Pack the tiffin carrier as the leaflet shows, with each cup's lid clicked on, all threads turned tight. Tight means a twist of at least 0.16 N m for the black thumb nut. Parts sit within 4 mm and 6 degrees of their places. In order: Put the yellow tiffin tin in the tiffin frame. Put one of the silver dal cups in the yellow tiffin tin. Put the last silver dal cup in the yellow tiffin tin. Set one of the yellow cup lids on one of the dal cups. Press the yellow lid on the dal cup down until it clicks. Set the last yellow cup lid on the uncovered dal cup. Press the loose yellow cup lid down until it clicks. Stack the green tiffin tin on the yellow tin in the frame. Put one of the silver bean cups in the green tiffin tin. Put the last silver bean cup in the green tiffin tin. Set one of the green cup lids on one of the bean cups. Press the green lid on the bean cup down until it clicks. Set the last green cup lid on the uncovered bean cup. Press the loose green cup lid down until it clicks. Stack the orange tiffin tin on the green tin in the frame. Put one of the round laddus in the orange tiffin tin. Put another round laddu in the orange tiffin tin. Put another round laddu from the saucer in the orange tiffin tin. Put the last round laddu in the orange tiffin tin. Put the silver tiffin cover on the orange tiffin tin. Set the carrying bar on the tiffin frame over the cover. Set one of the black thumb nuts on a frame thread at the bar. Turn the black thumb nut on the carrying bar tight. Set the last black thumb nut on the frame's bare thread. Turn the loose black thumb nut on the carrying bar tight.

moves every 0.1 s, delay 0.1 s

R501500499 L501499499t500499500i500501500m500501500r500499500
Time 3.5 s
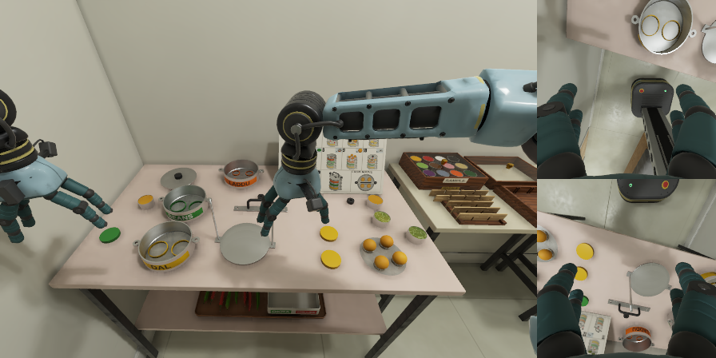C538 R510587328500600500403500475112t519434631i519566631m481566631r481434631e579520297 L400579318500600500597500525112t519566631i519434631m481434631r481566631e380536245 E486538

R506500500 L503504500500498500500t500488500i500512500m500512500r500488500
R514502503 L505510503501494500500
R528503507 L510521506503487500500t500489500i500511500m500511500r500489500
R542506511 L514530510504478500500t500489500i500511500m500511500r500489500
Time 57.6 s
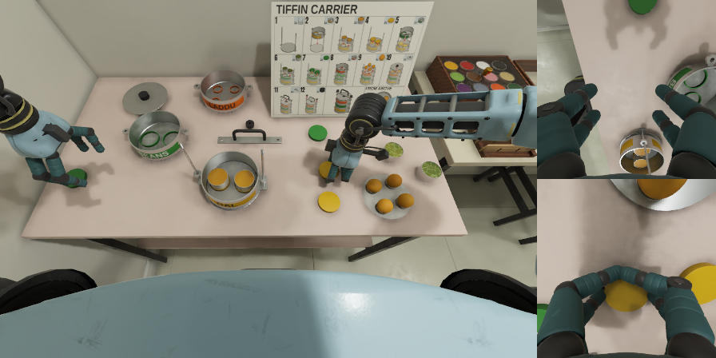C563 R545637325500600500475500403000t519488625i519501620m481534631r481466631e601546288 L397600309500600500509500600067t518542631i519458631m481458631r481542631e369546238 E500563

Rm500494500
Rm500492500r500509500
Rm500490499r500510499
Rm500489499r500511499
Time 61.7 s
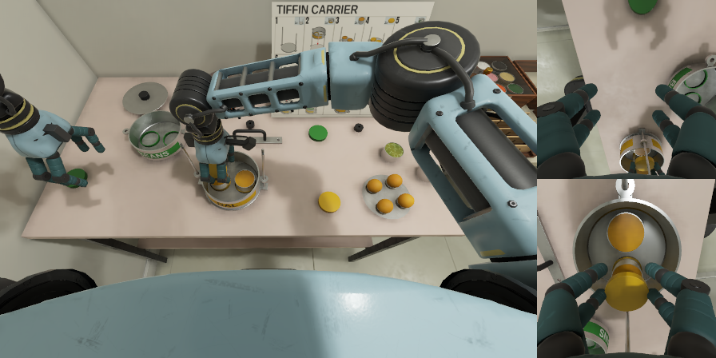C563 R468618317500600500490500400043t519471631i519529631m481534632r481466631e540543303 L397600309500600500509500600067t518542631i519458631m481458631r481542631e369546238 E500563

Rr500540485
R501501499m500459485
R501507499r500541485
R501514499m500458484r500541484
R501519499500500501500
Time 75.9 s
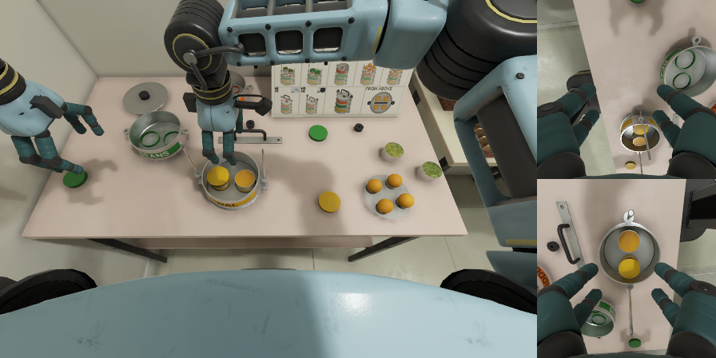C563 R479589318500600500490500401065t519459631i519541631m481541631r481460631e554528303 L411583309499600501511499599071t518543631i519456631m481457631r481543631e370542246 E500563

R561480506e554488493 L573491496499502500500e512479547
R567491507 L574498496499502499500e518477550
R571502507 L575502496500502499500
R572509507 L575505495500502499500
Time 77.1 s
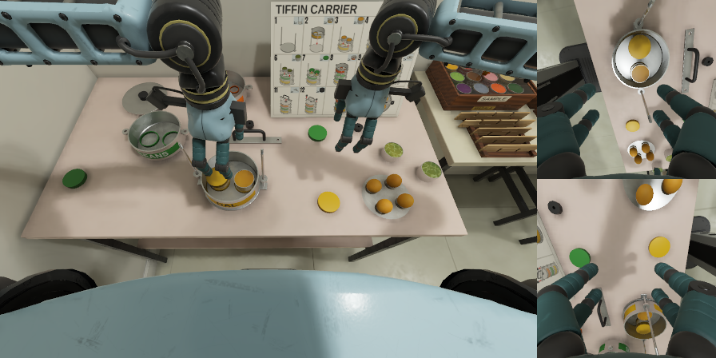C563 R545594326499600500490500400065t519459631i519541631m481541631r481460631e606534281 L482584306499600500518500598071t518543631i519456631m481457631r481543631e407524294 E500563

R567514506 L574508495500502498500
R561513505 L574510495500502499500
R550511504e515506477 L572516496500502499500
R537508503 L570522496501502499500
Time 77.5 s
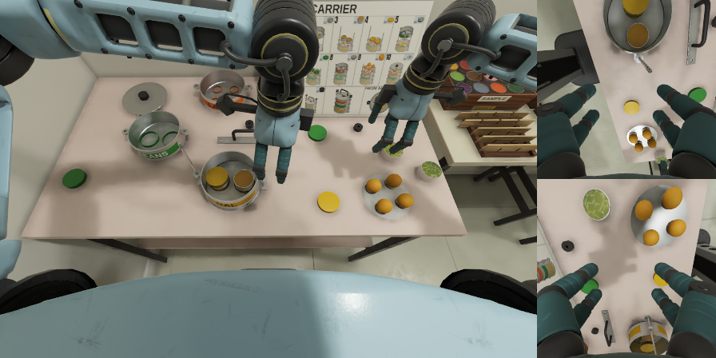C563 R565599328499600500490500400065t519459631i519541631m481541631r481460631e614538270 L506587305498600499521501598071t518543631i519456631m481457631r481543631e430525301 E500563

R522504502 L564532497501502498500
L557542497501502498500
L547553497501502498500
L537560498501502498500
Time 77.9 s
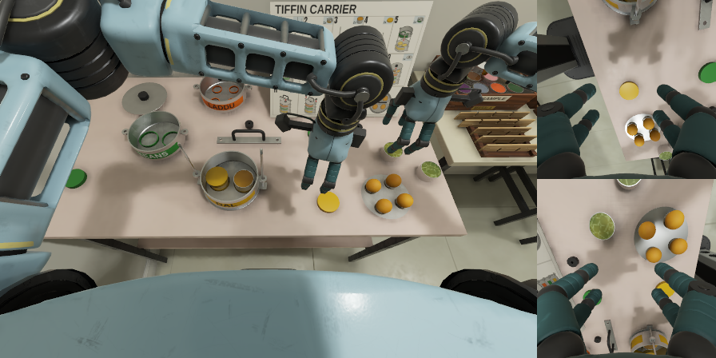C563 R571600329500600500490500400065t519459631i519541631m481541631r481460631e615538268 L525600304499600499523501597071t518543631i519456631m481456631r481543631e450532302 E500563

R499499499 L525563498
L515561499
L507552499501501499500
L502540499
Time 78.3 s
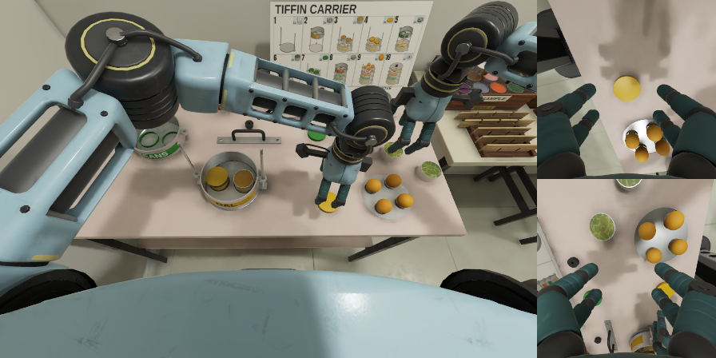C563 R571600329500600500490500400065t519459631i519541631m481541631r481460631e615538268 L532619304499600499524501597071t518543631i519456631m481456631r481543631e459542301 E500563

L500525499
hold
hold
hold
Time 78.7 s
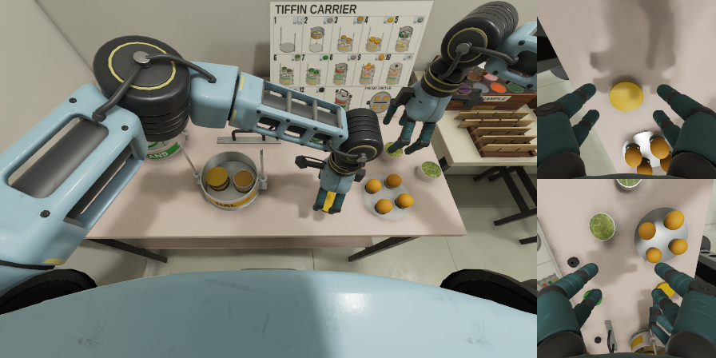C563 R571600329500600500490500400065t519459631i519541631m481541631r481460631e616538268 L532625304500600500524501597071t518543631i519456631m481456631r481543631e460545301 E500563

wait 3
R498499499
R497499499 L498499500
hold
hold
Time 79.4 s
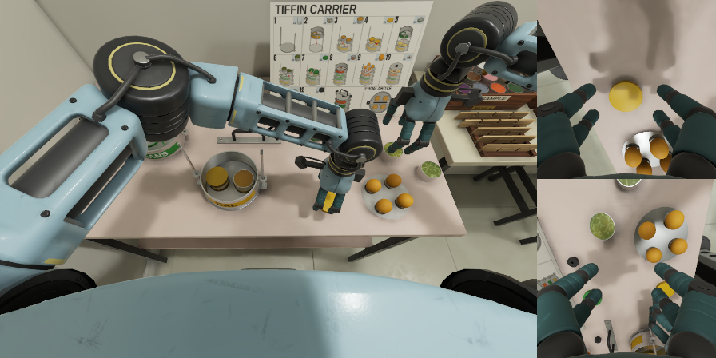C563 R570600329500600500490500400065t519459631i519541631m481541631r481460631e615538268 L532625304500600500524500597071t518543631i519456631m481456631r481543631e460545301 E500563

hold
hold
L499508499
L499516498
L498523498
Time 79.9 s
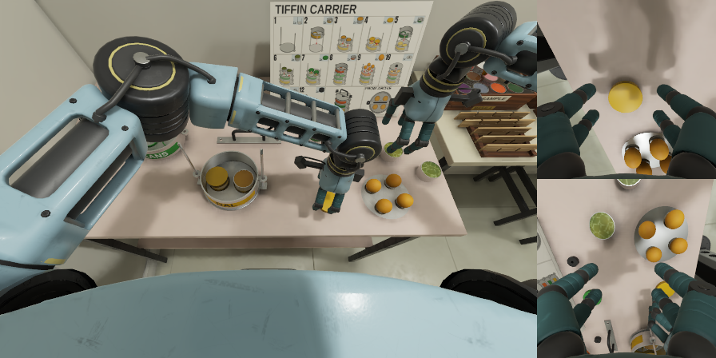C563 R570600329500600500490500400065t519459631i519541631m481541631r481460631e615538268 L532627304500600500524500597071t518543631i519456631m481456631r481543631e460546301 E500563

L498525498
L499523498
L499519499
L499512499
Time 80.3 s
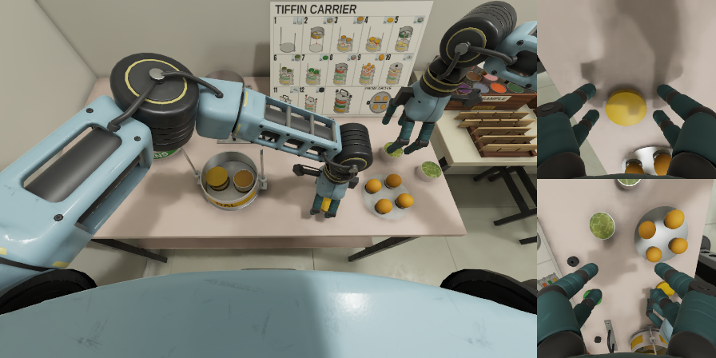C563 R570600329500600500490500400065t519459631i519541631m481541631r481460631e615538268 L532635304500600500525500597071t518543631i519456631m481456631r481543631e461551300 E500563

hold
hold
Lt500494500i500506500m500506500r500494500
Lt500488500i500512500m500513500r500488500
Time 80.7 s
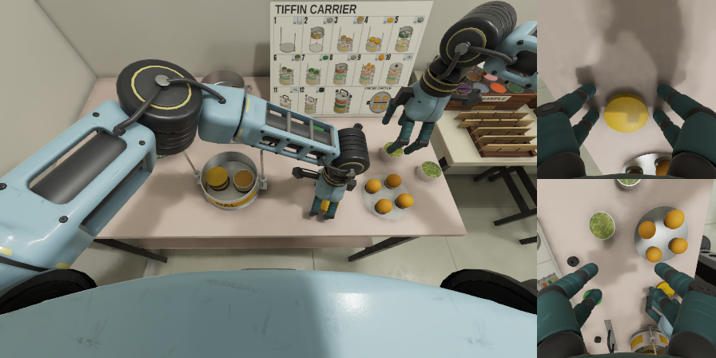C563 R570600329500600500490500400065t519459631i519541631m481541631r481460631e615538268 L532637304500600500525500597069t518542631i519457631m481457631r481542631e461551300 E500563

Lt500488500i500512500r500488500
Lt500496500i500506500m500506500r500494500
Lt500484496i500526493m500527493r500472493
Lt500471489i500544480m500547479r500452479
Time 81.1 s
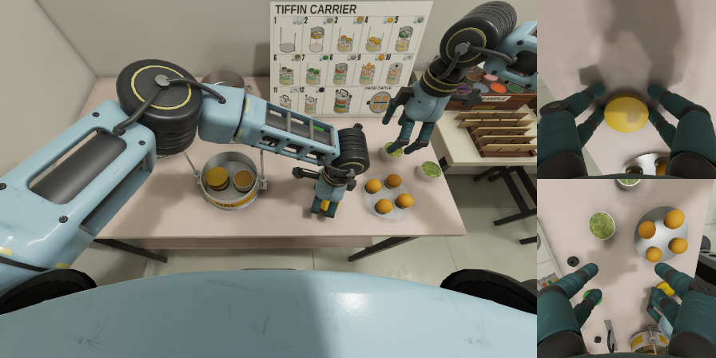C563 R570600329500600500490500400065t519459631i519541631m481541631r481460631e615538268 L532637304500600500525500597042t518530631i519471631m481465631r481535631e461551300 E500563

Lt500467485i500548472m500555470r500445470
Lt500511504i500484505m500505500r500495500
Lm500505500
Lm500507500r500494500
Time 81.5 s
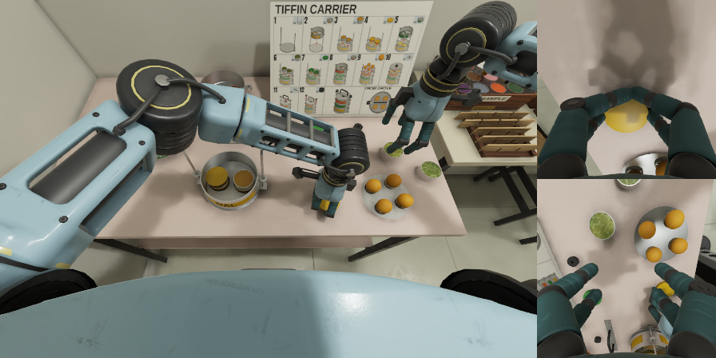C563 R570600329500600500490500400065t519459631i519541631m481541631r481460631e615538268 L532637304500600500525500597020t518522630i519485628m481465631r481535631e461551300 E500563

Lm500509500r500492500
L499499499m500510500r500491500
L499492499m500511500r500490499
L498484498m500512499r500489499
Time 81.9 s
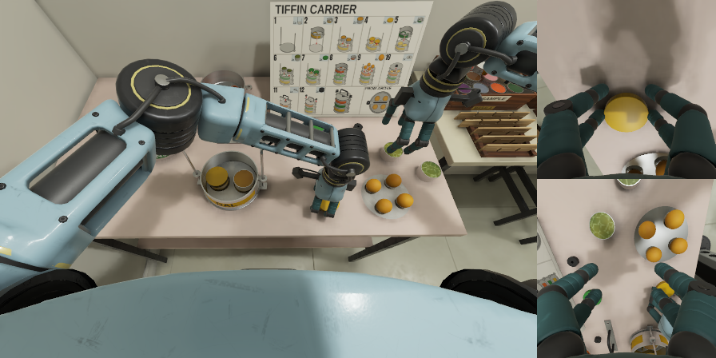C563 R570600329500600500490500400065t519459631i519541631m481541631r481460631e615538268 L532636304500600500525500597042t518529631i519471631m481465632r481535632e461551300 E500563

L494477494m500513498r500488498
L488475488m500514498r500487498
L478474478500499500500m500515498r500486498
L468474469500498500500m500516497r500485497
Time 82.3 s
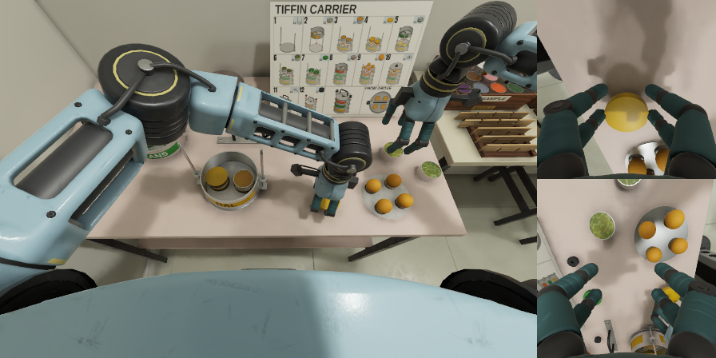C563 R570600329500600500490500400065t519459631i519541631m481541631r481460631e615538268 L529629301500600500524500597042t518529631i519471631m481465632r481535632e457546301 E500563

L460473460m500517497r500484497
L454473455499497500500r500483497
L451473453499497501500m500518496r500482496
L449473454499496501500m500519496r500481496
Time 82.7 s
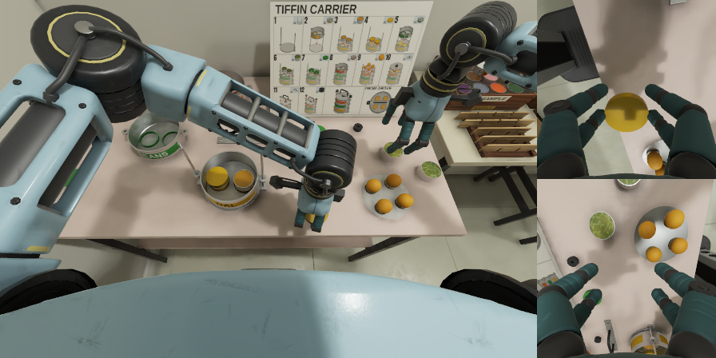C563 R570600329500600500490500400065t519459631i519541631m481541631r481460631e615538268 L516620288501600501521499598042t518529631i519471631m481466632r481535632e446537304 E500563

L448471462m500520496r500480496
L448470472499497501500m500521495r500479496
L449469489499496501500r500478495
L452468504499496501500m500522494r500477495
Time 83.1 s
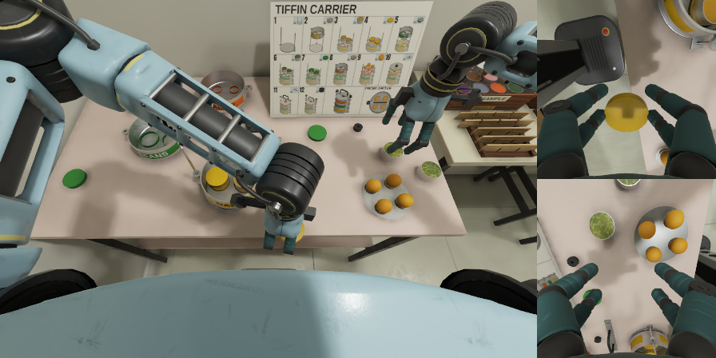C563 R570600329500600500490500400065t519459631i519541631m481541631r481460631e615538268 L499610278501600500518500598042t518529631i519471631m481466632r481535632e431530303 E500563

L456468523500496501500m500523494r500477494
L460470538500496501500m500524494r500476494
L466473550500496501500m500524494r500475494
L470476558m500525493r500474493
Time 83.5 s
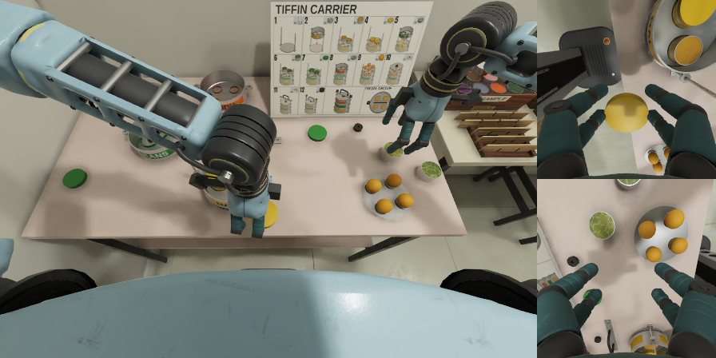C563 R571600329500600500490500400065t519459631i519541631m481541631r481460631e616538268 L486600288501600500513499599042t518529631i519471631m481466631r481534632e413526298 E500563

L473485560500497501500m500526493r500473493e471501487
L475496559500497500500m500527493e480505491
L478512552500497500500m500527492r500472492e488509496
L481527543500497500500m500528492r500471492
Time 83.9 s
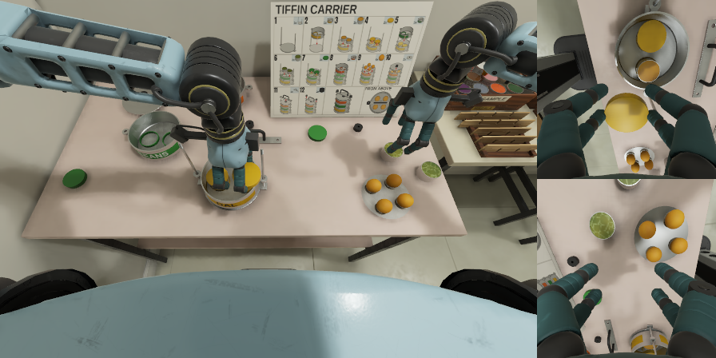C563 R571600329500600500490500400065t519459631i519541631m481541631r481460631e616538268 L479598307501600499510501600042t518529631i519471631m481466631r481534632e405527294 E500563

L486540531m500529492r500470492
L491548520501498501500m500530491r500469491
L495546511
L497538505m500531491r500468490
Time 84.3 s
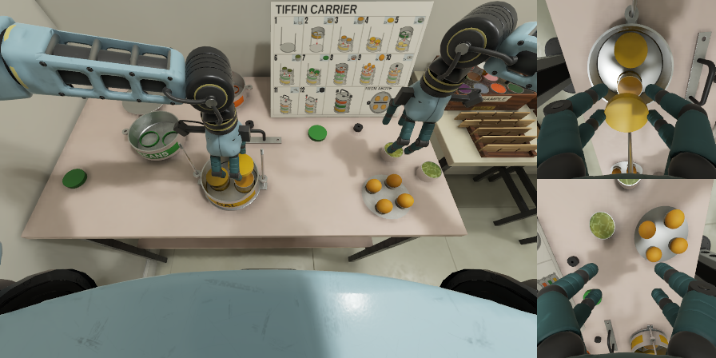C563 R571600329500600500490500400065t519459631i519541631m481541631r481460631e616538268 L475611315500600499508501600042t518529631i519471631m481466631r481534631e405534296 E500563

L498525501m500532490r500467490
Lr500466489
Lm500533490
Lm500534489r500465488
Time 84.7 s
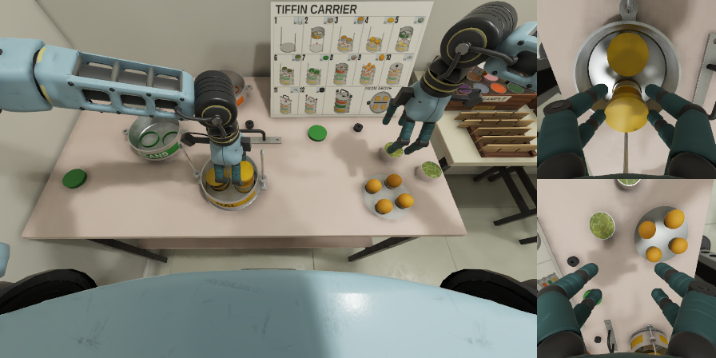C563 R571600329500600500490500400065t519459631i519541631m481541631r481460631e616538268 L475618316500600500507500600042t518529631i519471631m481466631r481534631e406536296 E500563

Lr500464488
Lm500535488r500464487
L500503499m500536488r500463487
L501509499500499499500r500462487
L501516500m500537487r500462486
L500521500r500461486
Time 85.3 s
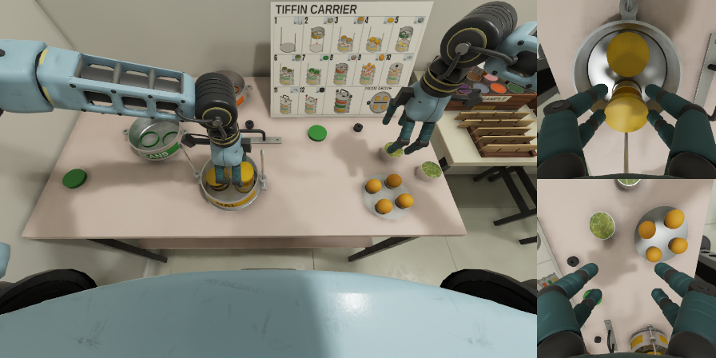C563 R571600329500600500490500400065t519459631i519541631m481541631r481460631e616538268 L475619316500600500507500600042t518529631i519471631m481466631r481534631e406538297 E500563

L500522500m500538486r500460485
L500519499m500539486
L499515499m500540485
L499509499r500459485
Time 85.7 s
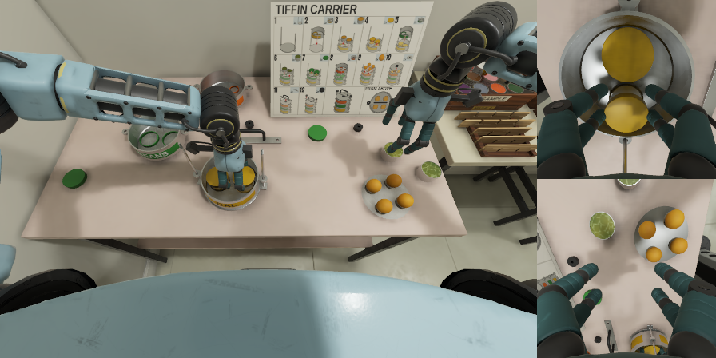C563 R571600329500600500490500400065t519459631i519541631m481541631r481460631e616538268 L475626316500600500506500600042t518529631i519471631m481466631r481534631e407541298 E500563

L499505499t500512500i500488500m500530490r500469490
Lt500514500i500486500m500527492r500472492
Lm500525493r500474493
Lm500524494r500475494
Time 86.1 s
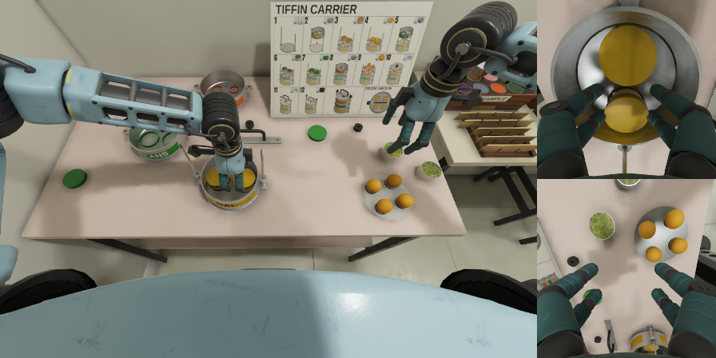C563 R571600329500600500490500400065t519459631i519541631m481541631r481460631e616538268 L475628316500600500506500600063t518540632i519461632m481466631r481534631e407542298 E500563

Lm500522494r500477494
Lm500521495r500479495
Lm500519496r500481496
Lm500517497r500482496
Lm500516497r500484497
Lm500514498r500486497
Lm500513498r500487497
Lm500511499r500489498
Lm500509499r500491499
Lm500508499r500492499
Lm500506499r500494499
Lm500504500r500495500
Lm500503500r500497500
Lm500501500r500499500
Lm500500499r500499500
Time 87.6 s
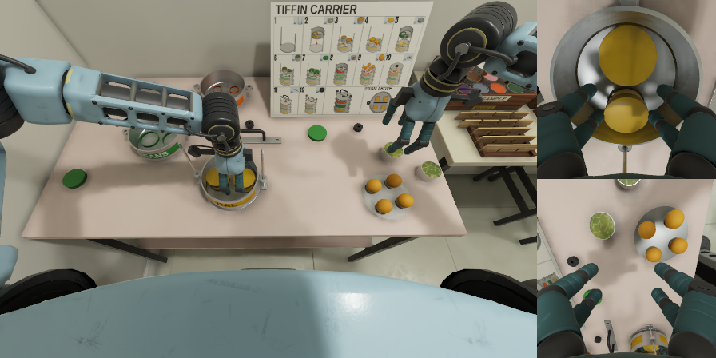C563 R571600329500600500490500400065t519459631i519541631m481541631r481460631e616538268 L475628316500600500506500600070t518543631i519457631m481463631r481537631e407542298 E500563

Lm500499500r500501500
Lm500498500r500503500
Lm500497501r500504501
Lm500495500r500505500
Lm500495500r500505500
Lm500496500r500504500
Lm500497500r500503500
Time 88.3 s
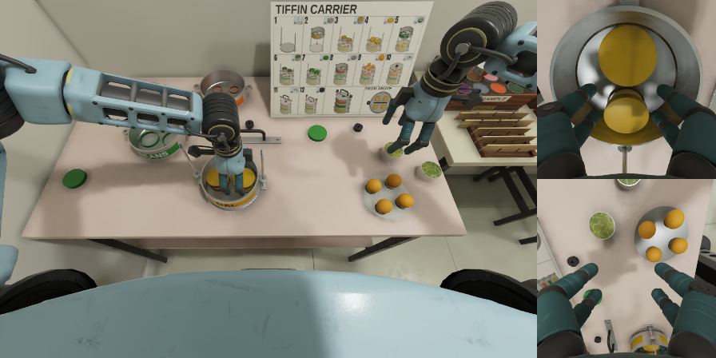C563 R571600329500600500490500400065t519459631i519541631m481541631r481460631e616538268 L475628316500600500506500600070t518543631i519457631m481458631r481542631e408542298 E500563

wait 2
L499496499
L499491499t500495500i500505500m500506500r500494500
L499487499t500489500i500512500m500512500r500488500
L499487499t500489500m500512500
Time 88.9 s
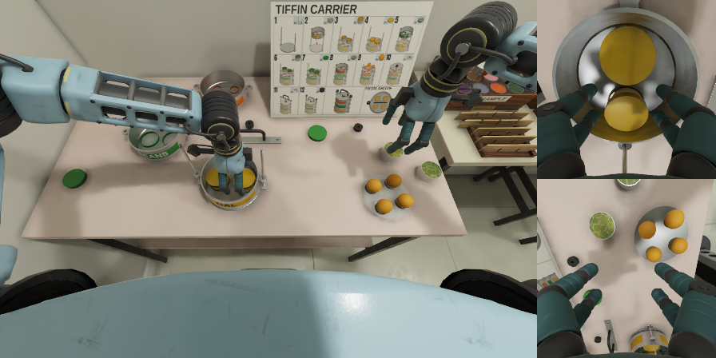C563 R571600329500600500490500400065t519459631i519541631m481541631r481460631e616538268 L475626316500600500506500600061t518538631i519461631m481461631r481539631e407541298 E500563

L499491499t500488500i500512500m500512500r500488500
Lt500488500i500512500m500512500r500488500
Lt500489500i500512500m500512500r500488500
Lt500490497i500516496m500516496r500484496
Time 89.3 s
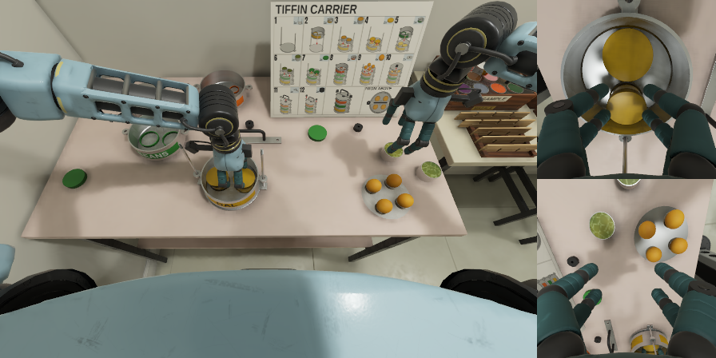C563 R571600329500600500490500400065t519459631i519541631m481541631r481460631e616538268 L475624316500600500506500600032t518524632i519475631m481475631r481525631e407540297 E500563

Lt500496500i500505500m500504500r500496500
Lt500489496i500516494m500516494r500484494
Lt500480491i500528486m500527486r500472486
Lt500503501i500496501m500496501r500504501
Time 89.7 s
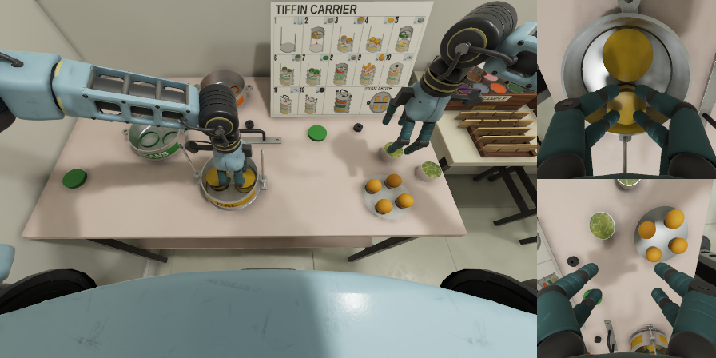C563 R571600329500600500490500400065t519459631i519541631m481541631r481460631e616538268 L475624316500600500506500600001t518510627i519493626m481493626r481507626e407540297 E500563

L500501499m500487505r500513505
L500505500
L500508500
L499510499
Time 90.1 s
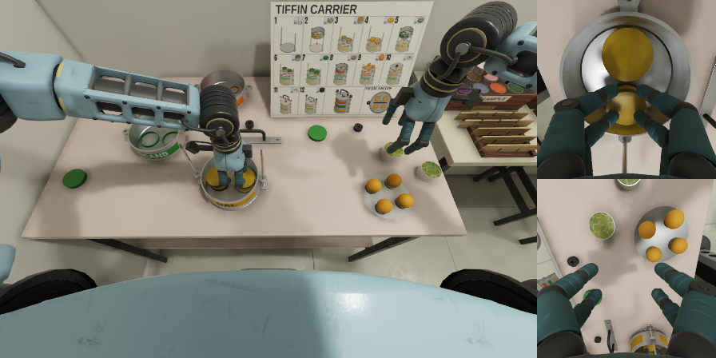C563 R571600329500600500490500400065t519459631i519541631m481541631r481460631e616538268 L475625316500600500506500600022t518520631i519482630m481481631r481519631e407541298 E500563

L499511499e504502502
L499514499
L499515499500500501500
hold
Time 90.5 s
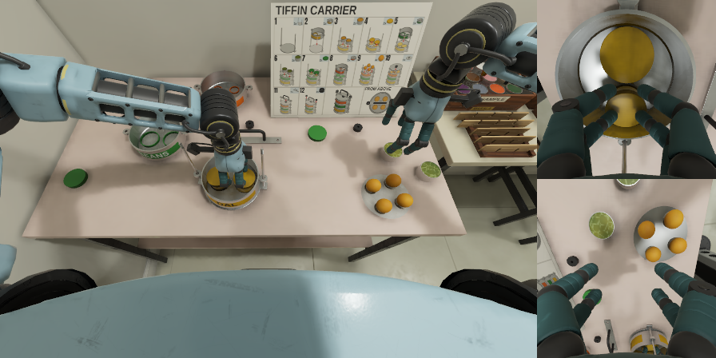C563 R571601330500600500490500400065t519459631i519541631m481541631r481460631e616538269 L476626317501600500506499600023t518520631i519481631m481481630r481519630e407541299 E500563

L499510499m500498502r500502502
L499503499m500498503
L499496499
L499489499
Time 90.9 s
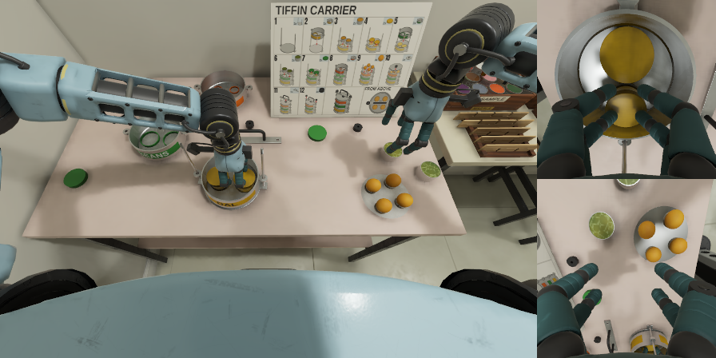C563 R571601330500600500490500400065t519459631i519541631m481541631r481460631e616538269 L475626317501600500506500600023t518520631i519481631m481481630r481519630e407540298 E500563

L499487499t500513500i500487501m500483502r500517502
L499488498t500521500i500478500m500476500r500523500
Lm500481499r500518499
Lm500490499
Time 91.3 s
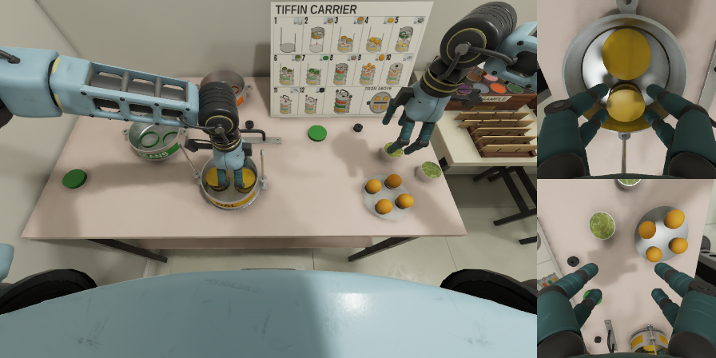C563 R571600329500600500490500400065t519459631i519541631m481541631r481460631e616538268 L475623316500600500506500600057t518538631i519464631m481462632r481538632e407539297 E500563

Li500495500m500497499
hold
hold
hold
L499494501t500488500i500512500m500511500r500488500
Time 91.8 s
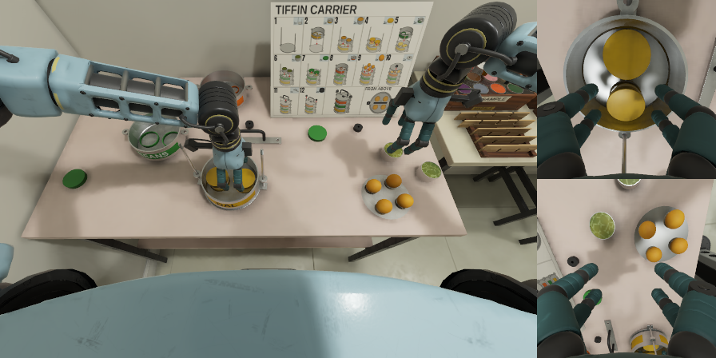C563 R571600329500600500490500400065t519459631i519541631m481541631r481460631e616538268 L475622316500600500506500600066t518541631i519459631m481459631r481541631e407539297 E500563

L498488505m500512500
L494485515501500500500t500488500i500512500m500512500r500488500
L490486527502500500500t500488500i500512500m500512500r500488500
L485489542503499500500t500488500i500512500m500512500r500488500
